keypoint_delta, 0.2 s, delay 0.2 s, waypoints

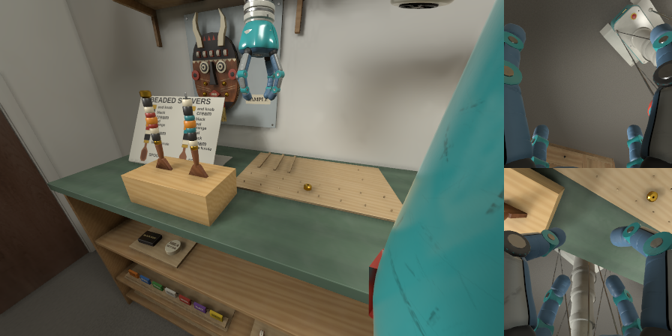R 14 15 424, 0 100 0, 79 0 -61, 57, tips 0 -35 123, 35 0 123, 0 35 123, -35 0 123. L -390 -171 37, 0 100 0, 66 0 75, 126, tips 0 73 123, 73 0 123, 0 -73 123, -73 0 123. Base. Head -49 26. Camera 1103, 0 44 90, 100 0 0

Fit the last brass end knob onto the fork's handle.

R558579510503500497497500503t500501500i500500500m500500500r500500500 L500500500499500500500500499 B500500501 E501500
